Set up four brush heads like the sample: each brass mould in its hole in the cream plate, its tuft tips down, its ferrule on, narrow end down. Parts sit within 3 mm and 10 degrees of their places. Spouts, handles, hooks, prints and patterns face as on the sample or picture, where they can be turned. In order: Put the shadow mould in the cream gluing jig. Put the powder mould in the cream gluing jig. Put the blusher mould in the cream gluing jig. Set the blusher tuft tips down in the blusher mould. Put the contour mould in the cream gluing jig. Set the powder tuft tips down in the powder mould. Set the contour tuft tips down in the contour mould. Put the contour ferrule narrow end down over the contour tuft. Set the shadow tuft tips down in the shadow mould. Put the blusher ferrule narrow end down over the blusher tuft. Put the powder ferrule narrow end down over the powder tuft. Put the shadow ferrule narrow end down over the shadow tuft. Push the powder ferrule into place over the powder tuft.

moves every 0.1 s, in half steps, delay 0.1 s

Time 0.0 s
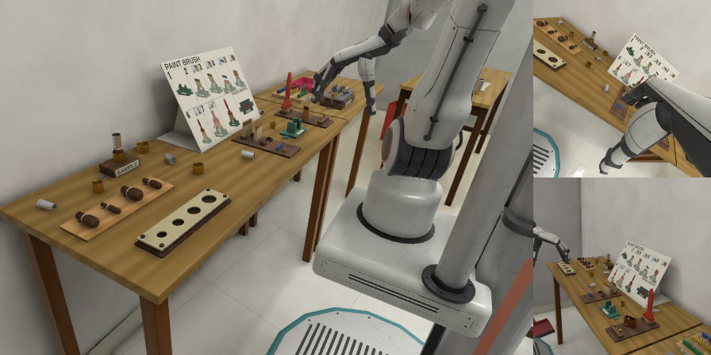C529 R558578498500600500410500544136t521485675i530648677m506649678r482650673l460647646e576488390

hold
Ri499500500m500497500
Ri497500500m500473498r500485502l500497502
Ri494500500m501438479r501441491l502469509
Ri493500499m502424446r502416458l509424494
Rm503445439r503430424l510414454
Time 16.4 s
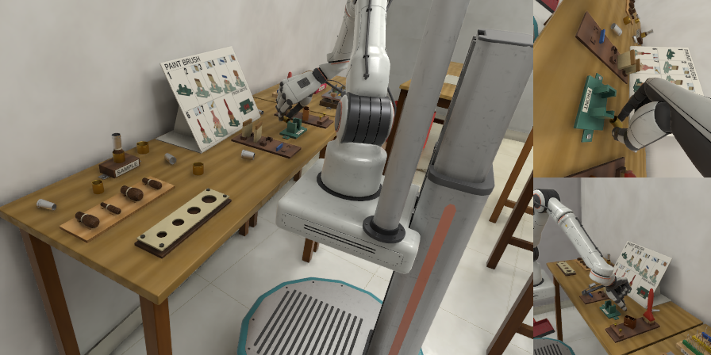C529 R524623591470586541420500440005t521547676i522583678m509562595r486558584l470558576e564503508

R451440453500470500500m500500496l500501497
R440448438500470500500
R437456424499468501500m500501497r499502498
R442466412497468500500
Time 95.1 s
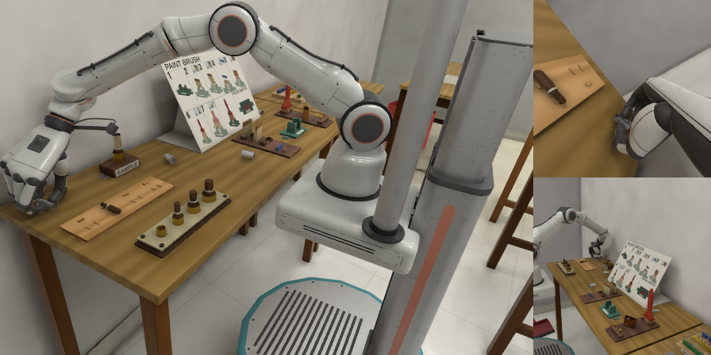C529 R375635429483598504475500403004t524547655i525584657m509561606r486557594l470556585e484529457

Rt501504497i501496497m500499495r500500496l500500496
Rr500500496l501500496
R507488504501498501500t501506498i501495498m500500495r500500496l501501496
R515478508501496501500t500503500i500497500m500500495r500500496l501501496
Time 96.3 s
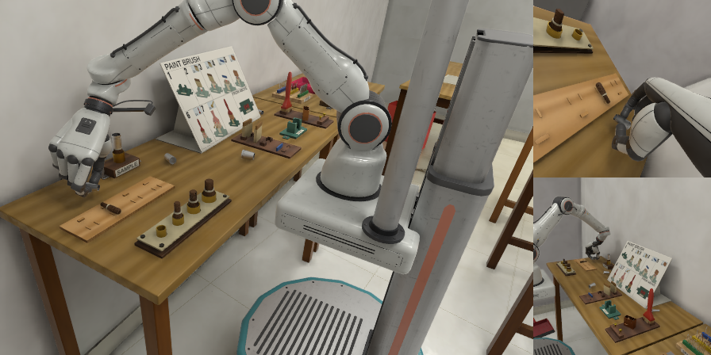C529 R400627442481598501496500400004t524548654i526583656m509563592r486559583l469558575e497512463

R600490550501480496500r500502498
R599492552501480496500t501506498i501494498
R599494552500480497500
R599496552500480497500
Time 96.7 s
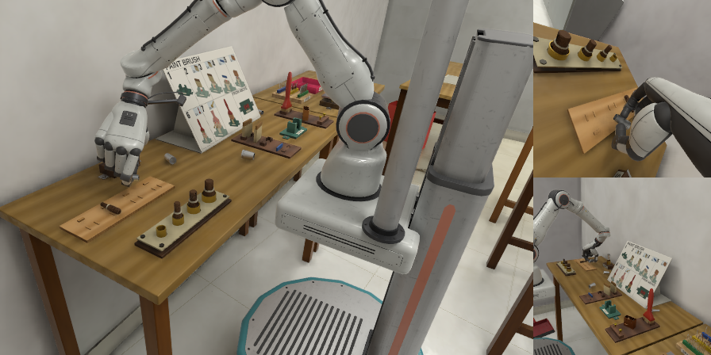C529 R421626453481598498511500401004t525548654i526582656m509564590r486560580l469559573e507503467

R600500550501480496500
R599502552501480496500
R599504552501480496500
R597506550501480496500
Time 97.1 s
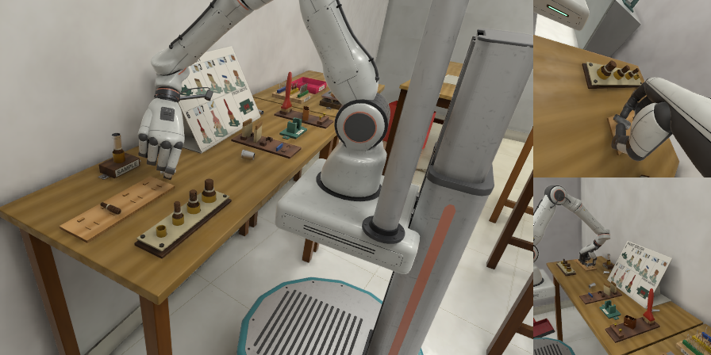C529 R442626464482598495526500403004t525548654i526582657m509564590r486561580l469559573e516498470

R600508550501480496500
R597510550501480496500
R593512549503480497500
R587514544503480497500
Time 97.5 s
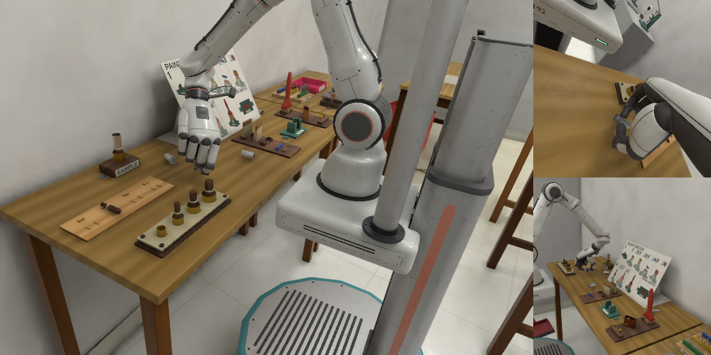C529 R463627475483598493540500408004t525548654i526582657m509564590r486561580l469559573e524494473

R571516535501480496500
R555520528501482496500
R536522519503488497500
R519520512501494499500
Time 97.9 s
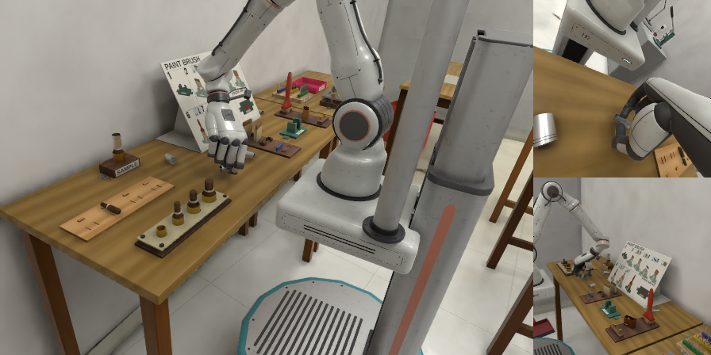C529 R479631483485598490553500415004t525548654i526582657m509564590r486561580l469559573e527494476

R509512505
Rt500505498i500497498r500501499
Rt500503499i500498499m500500501r500500501l501499501
Rm500499503r500499502l501499502
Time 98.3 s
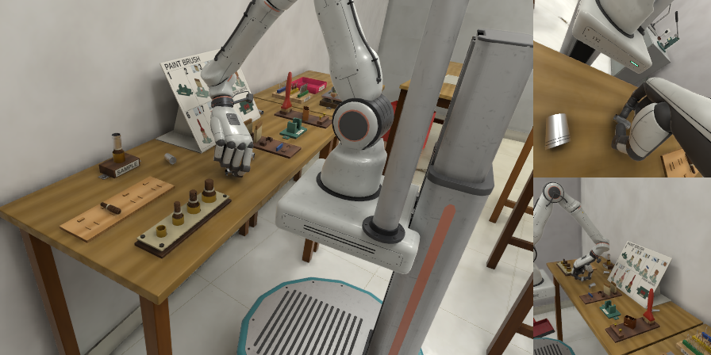C529 R482634484486598490555500417004t525548654i526582657m509564590r486561580l469559573e526494477

Rm500499504r500499503l501499503
hold
R500500500
Rm500500501r500499501l501499501
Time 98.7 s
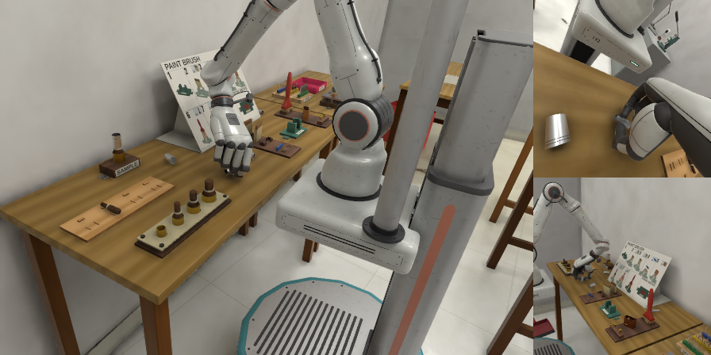C529 R482634484486599490555500417004t525548655i525583657m509563593r486560583l469558575e526494477

hold
R501498499
hold
hold
R500502500
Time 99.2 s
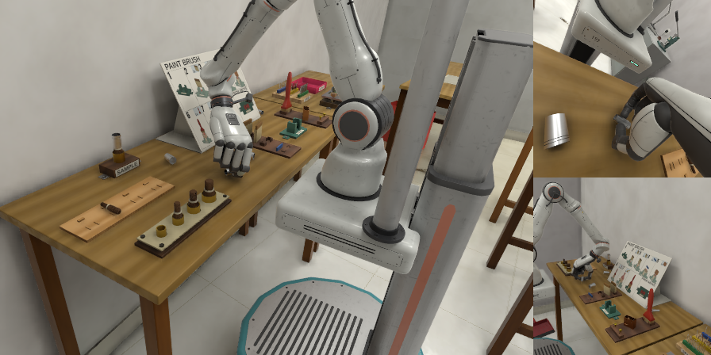C529 R481634484486599490555500417004t524548655i525583657m509563594r486559584l470557576e526495477

R500506500
hold
R503502500
hold
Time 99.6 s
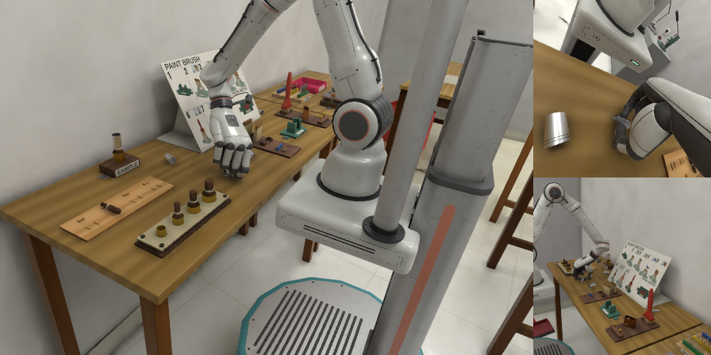C529 R481635484486599490555500417004t524548655i525583657m509563594r486559584l470557576e525495477

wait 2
Rt500502499i500499499
R503496500t500500499i500499500
Rt500499500i500501500
R500494500t500498500i500502500
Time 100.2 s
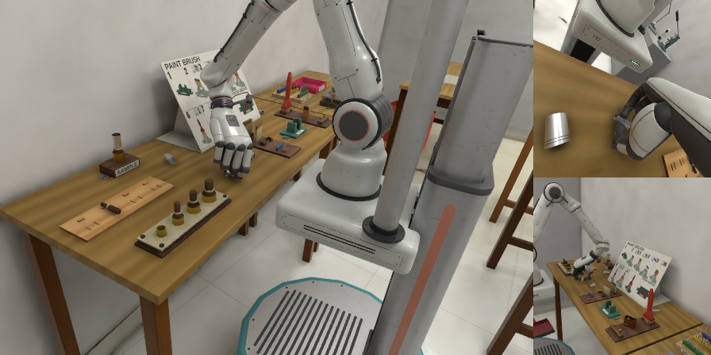C529 R481635484486599490555500417005t524547654i525583657m509563594r486559584l470557576e525495477

R500488500503500497500t500498500i500503500
R499482499505500494500t500497500
R497480497509500487500t500492500i499508500m500499504r500499503l500499502
R497478497514498478500i499509499m500499507l500500504
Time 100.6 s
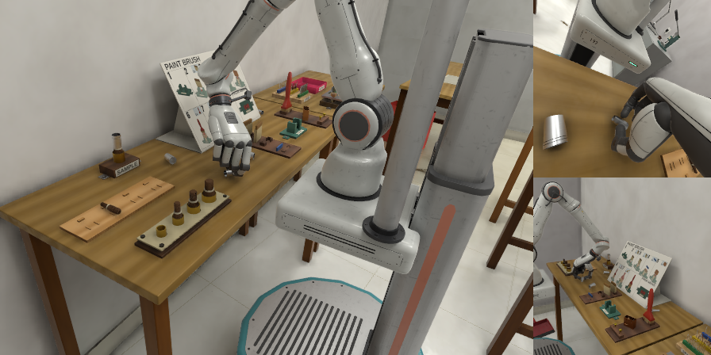C529 R481632484489599493555500416009t524544654i525586657m509563594r486559584l470557576e526494476

R496476496518498471500m500500508l500500504
R496474496520500469500m500500506r500500503l500500504
R494482497520500469500m500500504
R497494497518498471500r500500503l500500502
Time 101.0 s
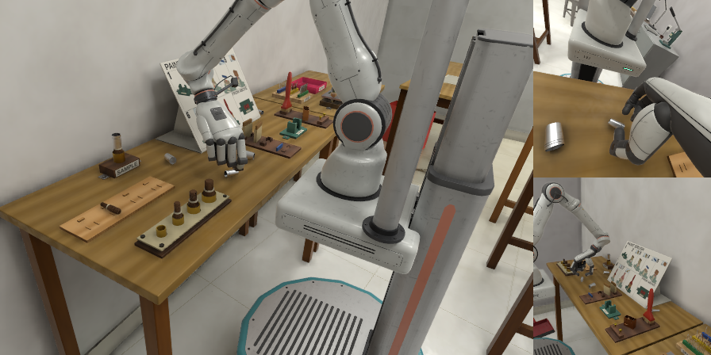C529 R481627484510599507556500417019t524538654i524595656m509562603r486558588l469557581e522495472

R496508496520498472500m500500502r500500503l501500502
R497518497517500475500
R499520499510500482500r500500503l501499501
R500518500505500491500r500499502l500499501
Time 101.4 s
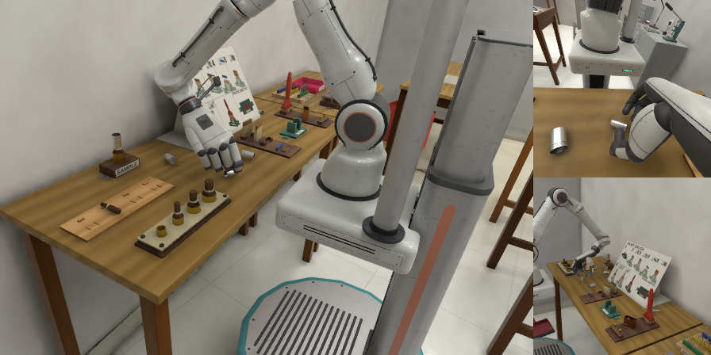C529 R481629484530593520556500417019t524538655i524595656m509562605r486558592l470556584e512501471

hold
hold
R503498500
hold
